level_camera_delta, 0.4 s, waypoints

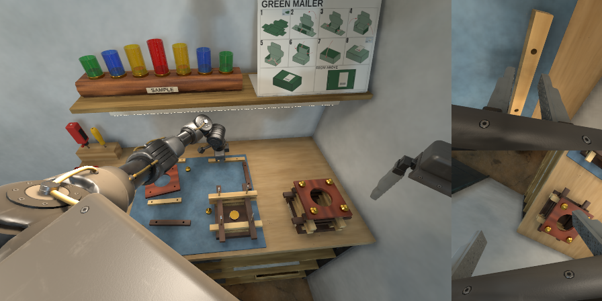R 319 293 137, 0 100 0, -73 0 68, 110. L -22 713 640, 9 96 26, -8 -25 97, 31. Base. Head 32 46. Camera 760, 0 72 70, 100 0 0

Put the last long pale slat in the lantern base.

R499500499 L511518515479500509500 B500500500
